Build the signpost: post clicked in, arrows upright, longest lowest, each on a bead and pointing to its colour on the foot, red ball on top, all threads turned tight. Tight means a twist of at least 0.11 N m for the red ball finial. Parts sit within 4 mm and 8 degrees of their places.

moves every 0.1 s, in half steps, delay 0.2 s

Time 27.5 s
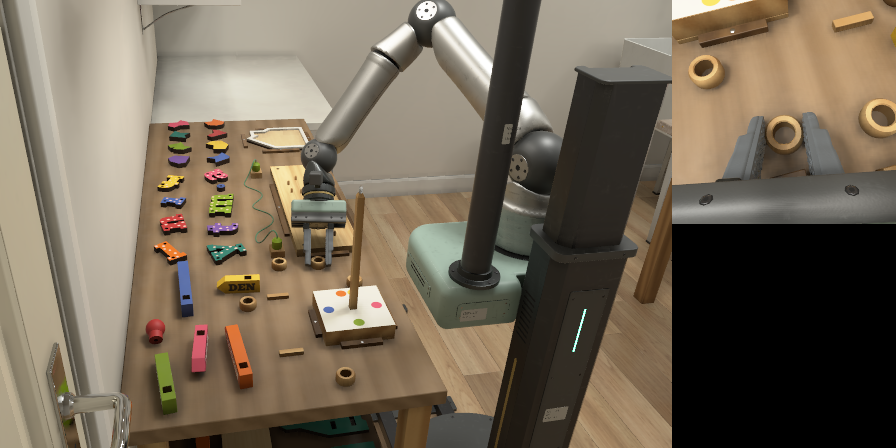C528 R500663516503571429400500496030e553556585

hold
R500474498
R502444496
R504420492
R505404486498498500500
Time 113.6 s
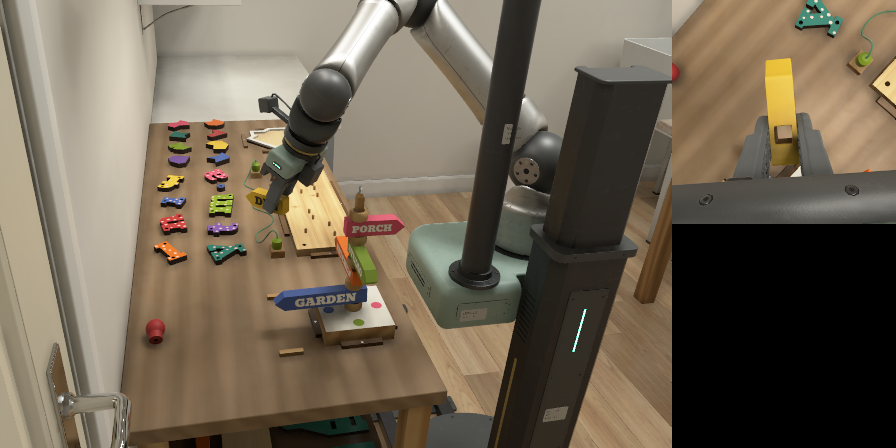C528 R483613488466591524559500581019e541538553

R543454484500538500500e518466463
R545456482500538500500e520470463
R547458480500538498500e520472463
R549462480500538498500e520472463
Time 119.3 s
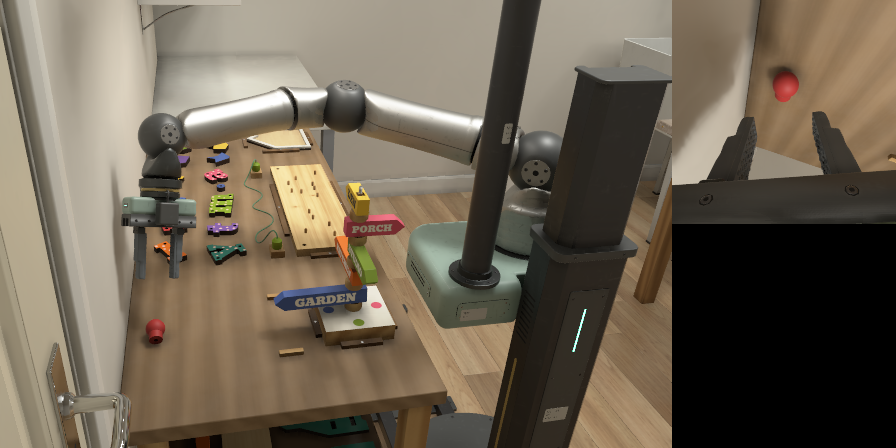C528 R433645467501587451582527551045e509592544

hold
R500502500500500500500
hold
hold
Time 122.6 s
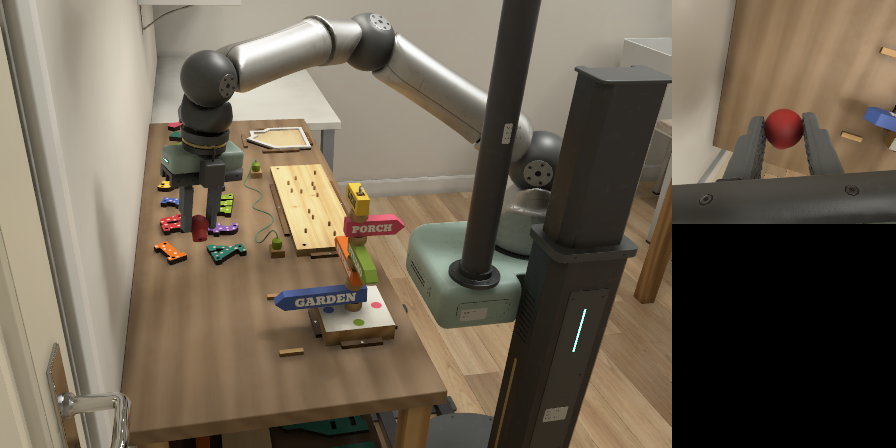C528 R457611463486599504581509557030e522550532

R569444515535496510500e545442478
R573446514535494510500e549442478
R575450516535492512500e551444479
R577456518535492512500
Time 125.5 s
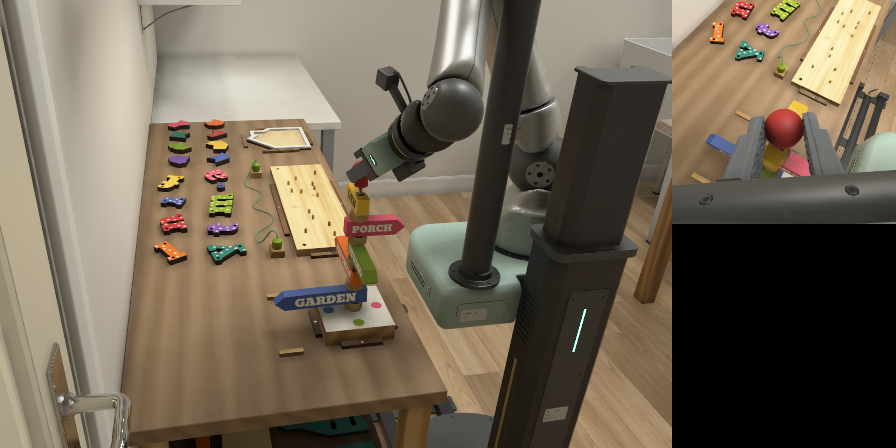C528 R515593475457565563572483567030e560516517

R500502500500502500500
hold
R500504500
R500506500
R500506500
hold
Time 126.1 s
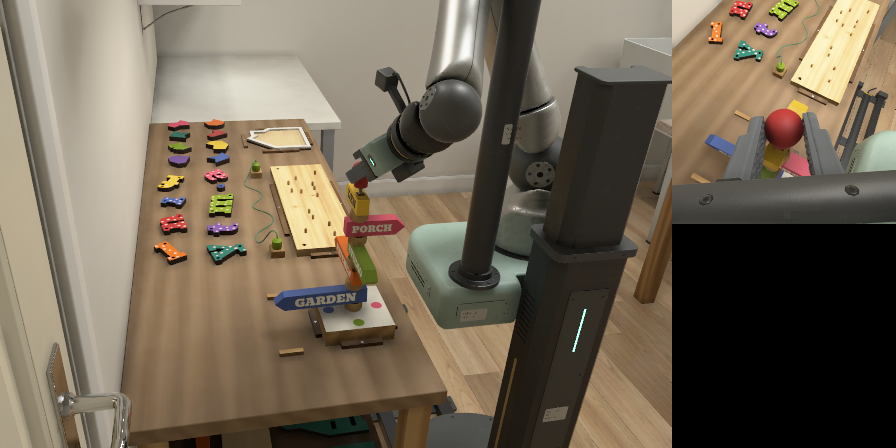C528 R515594475457565563573483567030e559517517

hold
hold
R500504500
R500506500
hold
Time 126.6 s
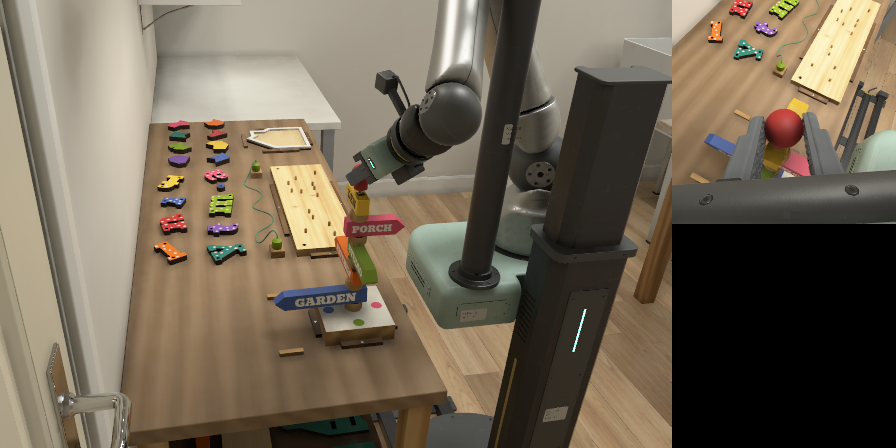C528 R515595475457565563573483567030e559517517

R500504500500500500513
hold
hold
hold
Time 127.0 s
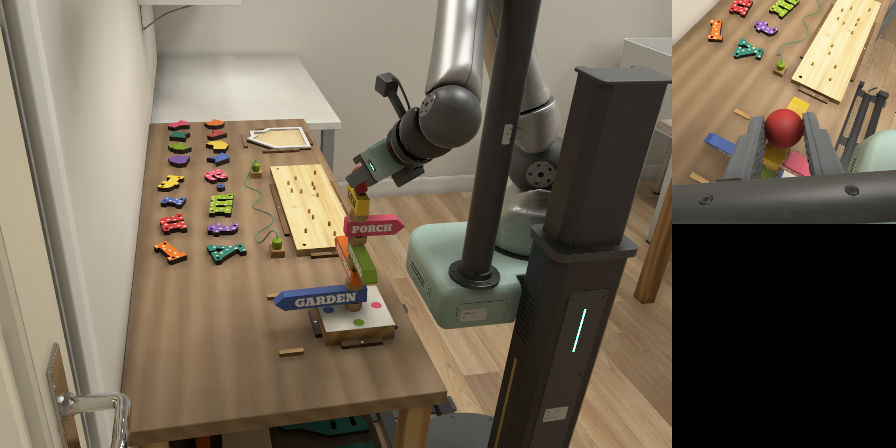C528 R515596475457565563572483567042e558517517

hold
R500500500494502496500
R500502500488502493500
R500502498479502489497e508498532
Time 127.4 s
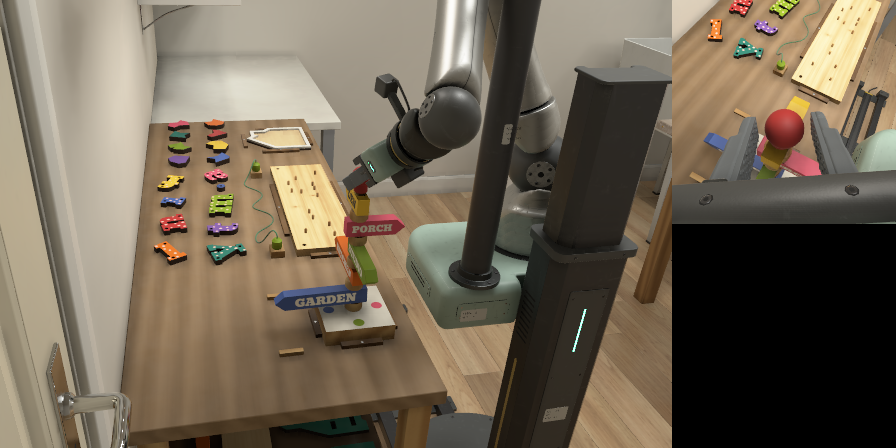C528 R515596475458566562573483567043e559517517

R500502498475504485497
R500504500473504483500
R502504498471504481500
R502504498471504481500
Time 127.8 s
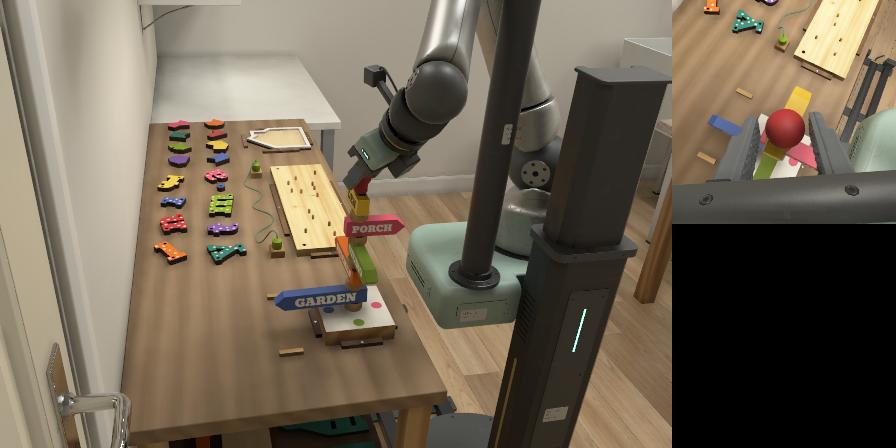C528 R515597475467580550573487567040e560517525

R500504498471504483500
R500502498471504483500
R500502500471502481500
R500504500471502481500
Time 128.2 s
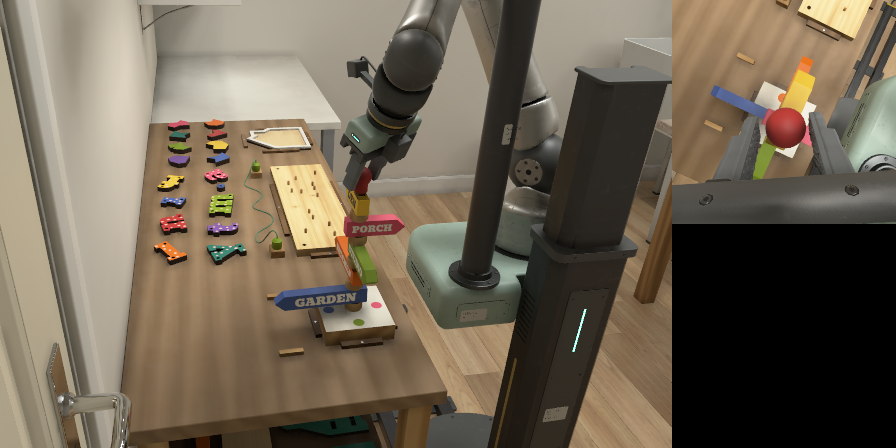C528 R515597474480593532574493567040e558520537

R502504498471502483500e475534561
R502502498473500485500
R500502500477500487500
R500502498481502489500
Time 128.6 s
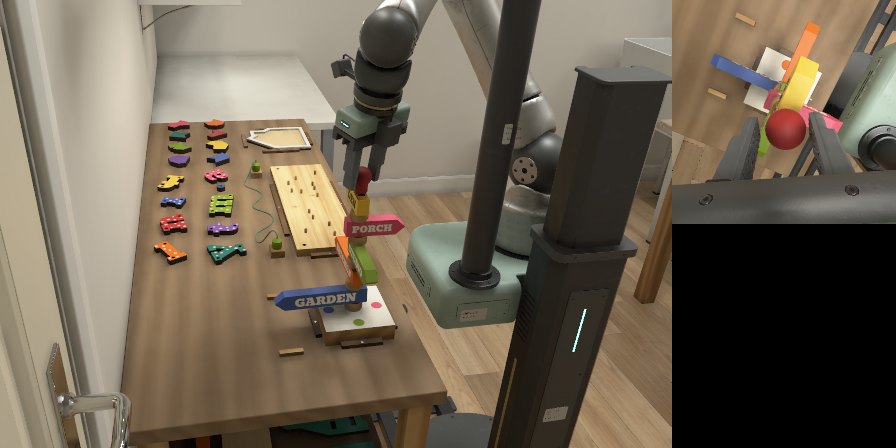C528 R516598474493599511573498568040e554527551

R500500498488500491500
R500500500494500494500
hold
hold
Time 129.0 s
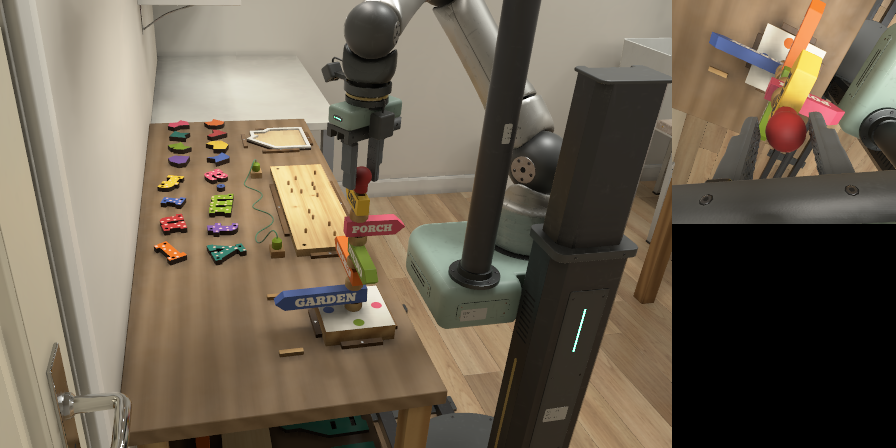C528 R516598474500600500574500568040e552531556

R502500502
R502498502500500500483
hold
R500500500
hold
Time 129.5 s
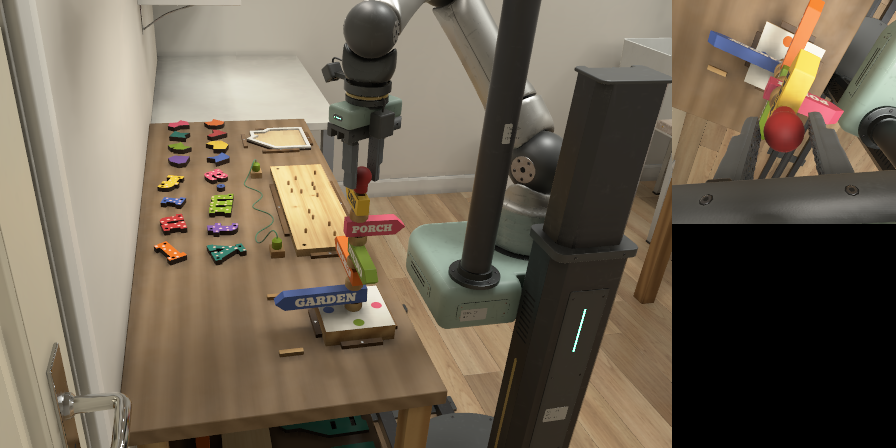C528 R516598474500600500574500568030e552531557

R500500500500506500500
R500500500500544500490
R500500500500582500500
R500500500500598500500e558452463
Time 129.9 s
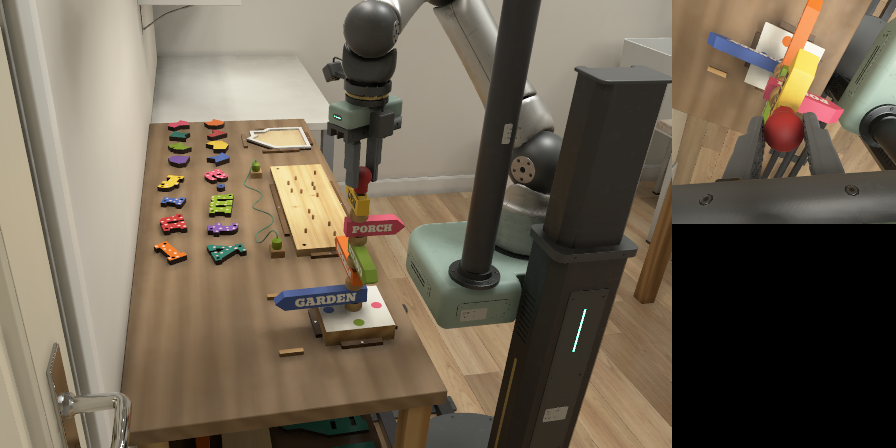C528 R516598474500600500583500556030e554529555

R500500500500602500500
R500500500500602500500
R500500500500602500500
R500500500500602500500e557464441
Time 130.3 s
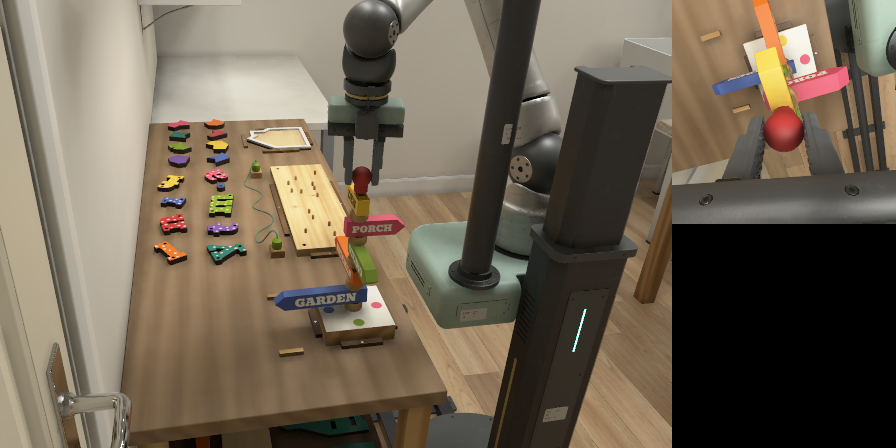C528 R516598474500600500599500483030e568518545

R502500500502602500500
R500500500502600500500
R500500500500600500500
R500500500500602500500
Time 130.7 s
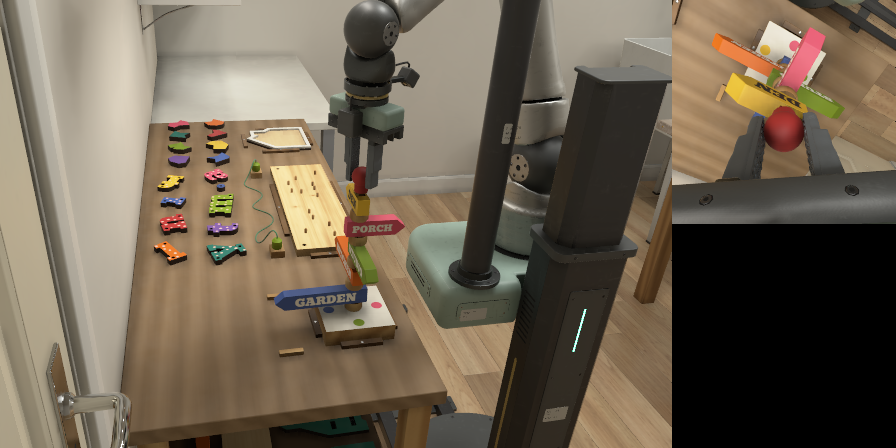C528 R516598474500600500550500413030e581511530

R500500500500602500500
R500500500500600500500
R500500500500602500500
R500500500500602500500
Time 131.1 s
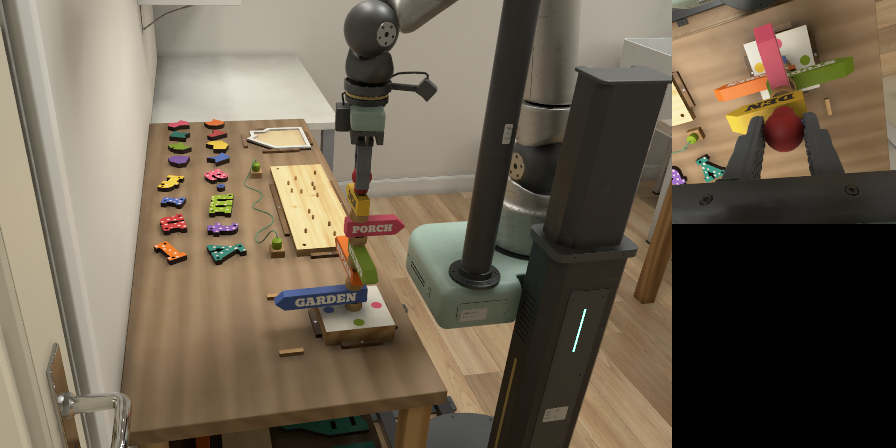C528 R516598474500600500484500401030e589508518

R500500500500602500500
R500500500500602500500
R502500500500602500500
R500500500500602500500
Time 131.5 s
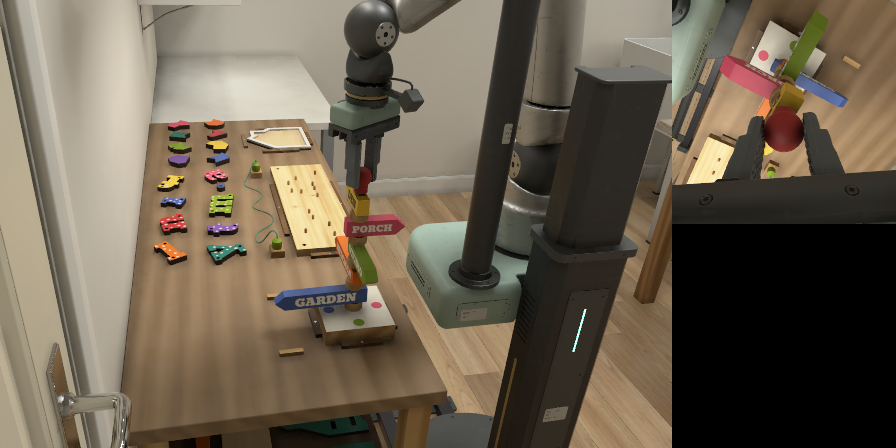C528 R516598474500600500419500442030e590508516

R500500500500594500500
R500500500500558500500
R500500500500520500500
hold
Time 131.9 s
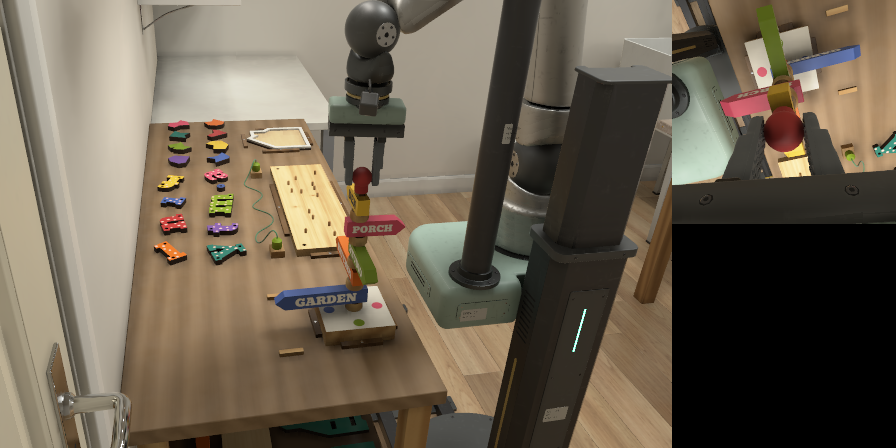C528 R516598474500600500400500501030e590508516

hold
R500500500500500500510
hold
hold
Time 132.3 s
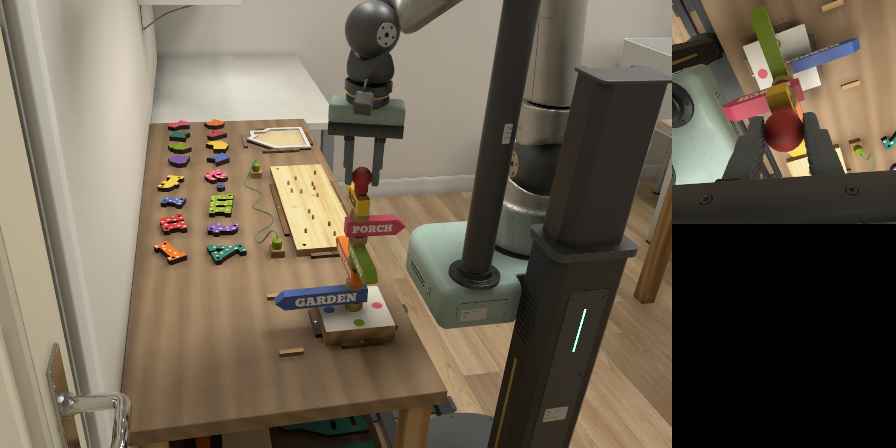C528 R516598474500600500400500503035e590508516

hold
R500500500500492500500
R500500500500456500500
R500500500500416500500
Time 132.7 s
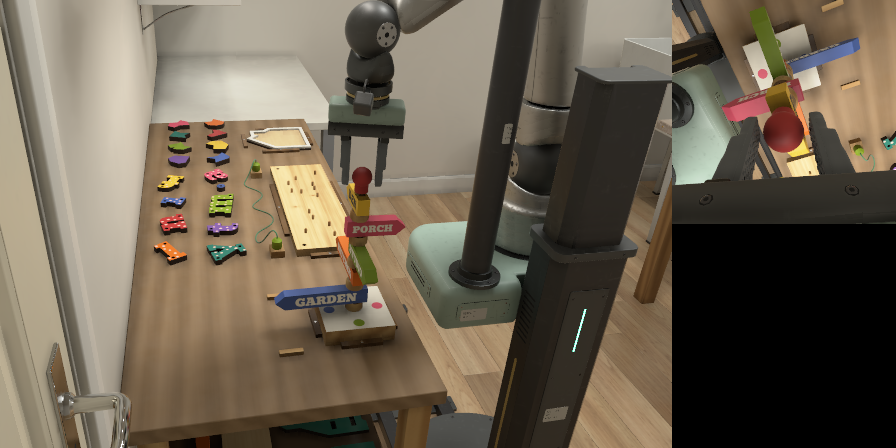C528 R516598474500600500400500501040e590508516

R500500500500400500500
R500500500500396500500e500500496
R500500500500396500500
R500500500500396500500
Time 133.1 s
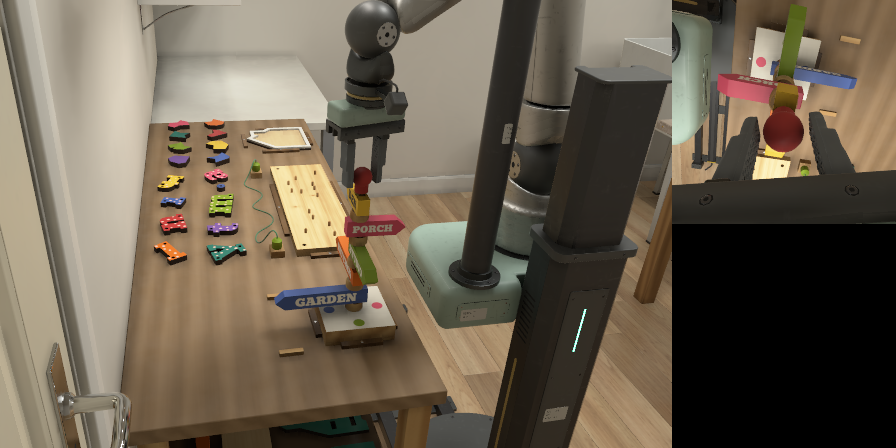C528 R516598474500600500424500435040e590508517

R500500500500396500500
R500500500500396500500
R500500500500396500500e487504519
R500500500500396500500
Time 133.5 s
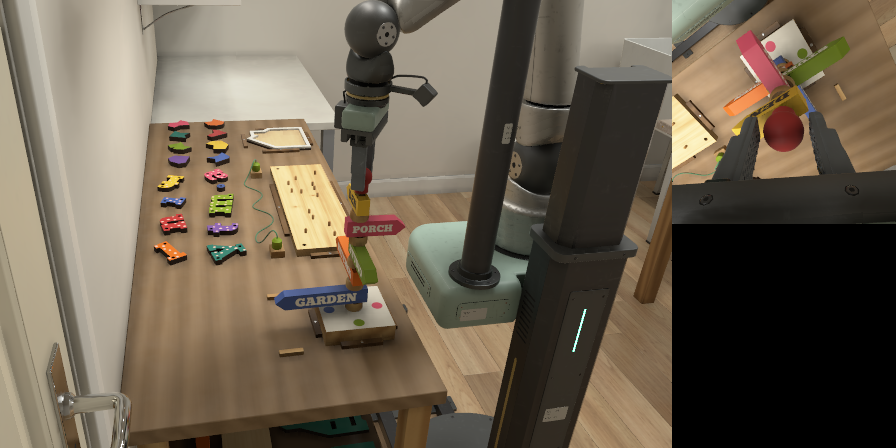C528 R516598474500600500493500400040e588508519

R500500500502396500500
R500500502500396500500
R500500500500396500500
R500500502500398500500
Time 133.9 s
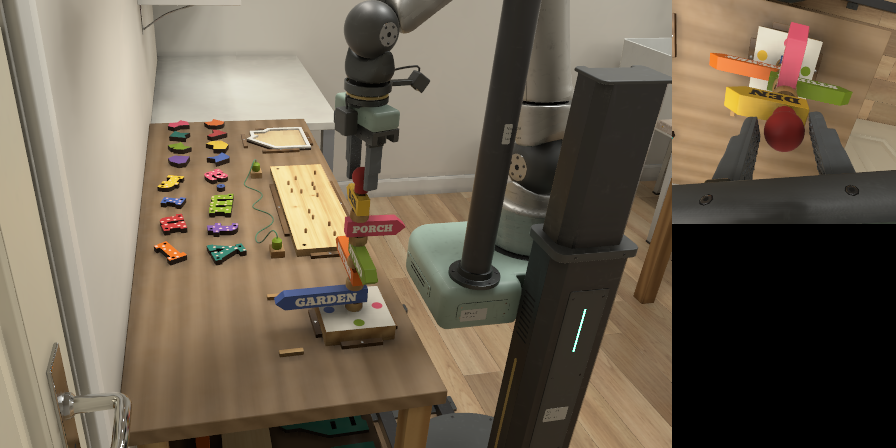C528 R516598474500600500567500426040e581511530

R500500498500398500500e437536569
R500500500500396500500
R500500500500396500500
R500500500500398500500
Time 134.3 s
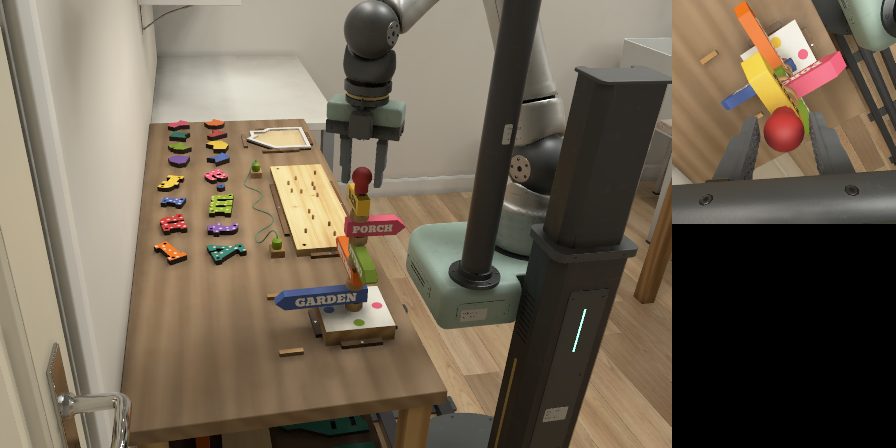C528 R516598474500600500600500496040e567518545

R500502500500398500500
R500502500500396500500
R500500500500396500500e436558537
R500500500500396500500
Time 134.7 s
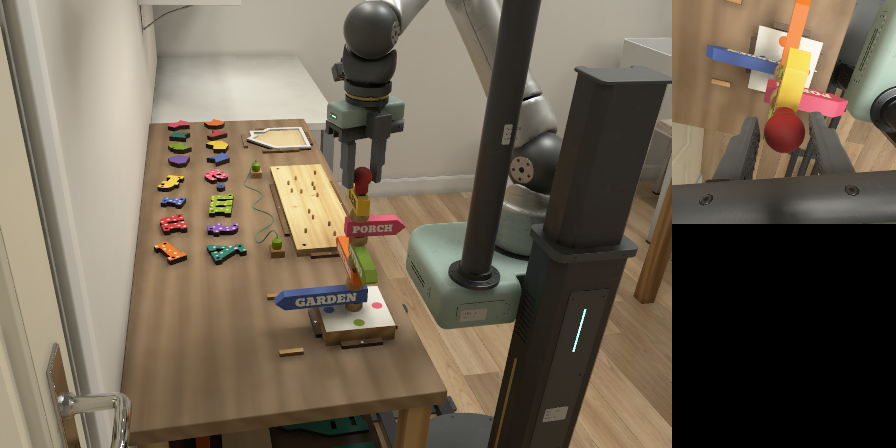C528 R516598474500600500573500569040e554529555

R500502500500398500500
R500500500500398500500e445562519
R500500500500396500500
R500500500500396500500
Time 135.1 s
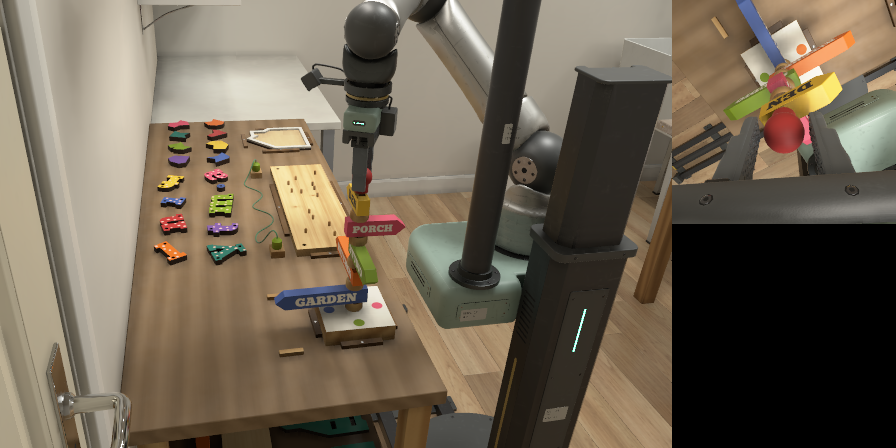C528 R516598474500600500492500600040e541543561

R500500500500396500500e450562502
R500500500500404500500
R500502500500440500500
hold
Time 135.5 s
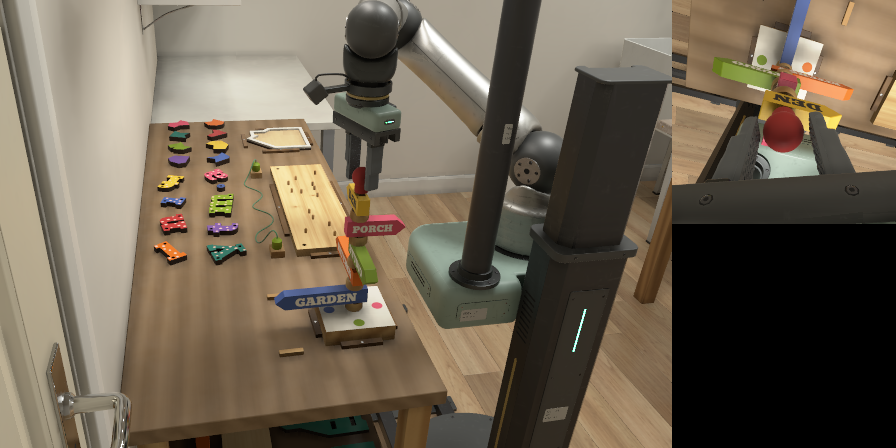C528 R516598474500600500431500573040e530556562

hold
R500500500500500500483
hold
hold
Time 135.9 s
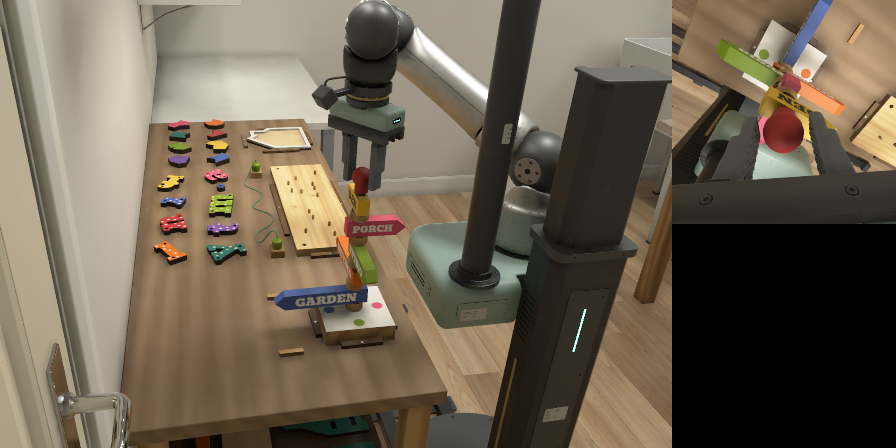C528 R516598474499600500425500566030e529557562

hold
R500500500500508500500
R500500500500546500490
R500500500500584500500e534454500
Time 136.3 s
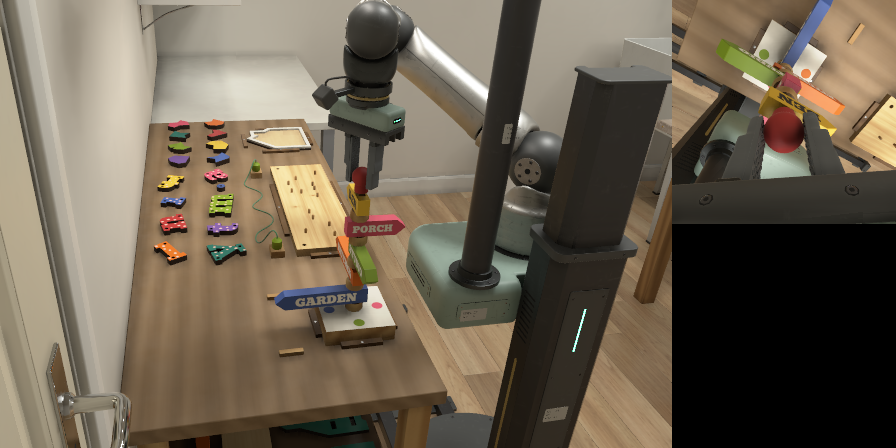C528 R516598474499600500426500568030e530557562

R500500500500600500500
R500500500500604500500
R500500500500604500500e552442489
R500500500500604500500
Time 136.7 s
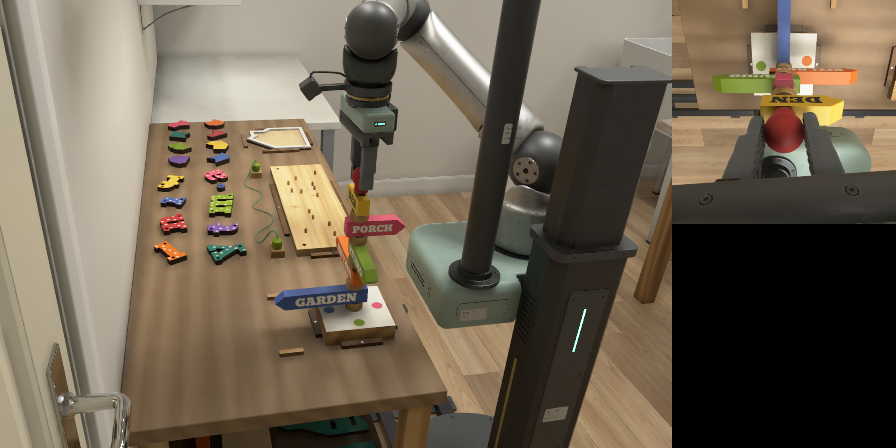C528 R516598474500600500489500599030e539544561

R498500500500604500500
R500500500500604500500e555442475
R500500500500604500500
R500500500500602500500
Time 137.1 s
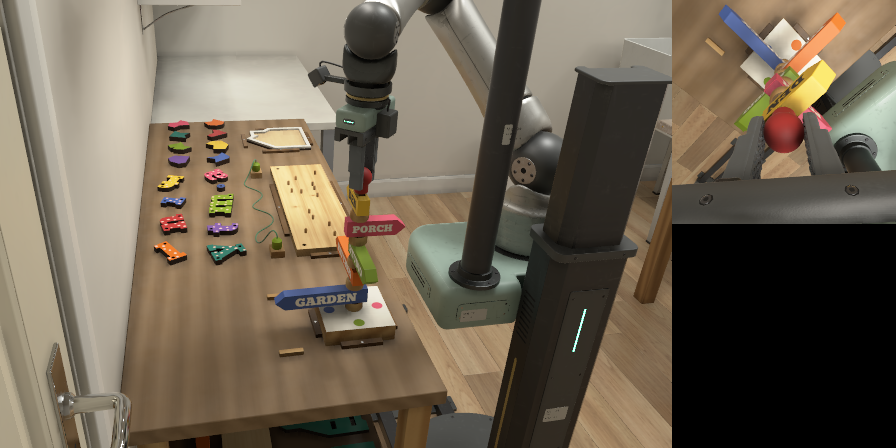C528 R516598474500600500563500577030e551532557

R500500500500602500500
R500500500500604500500e560454453
R500500500500604500500
R500500500500604500500
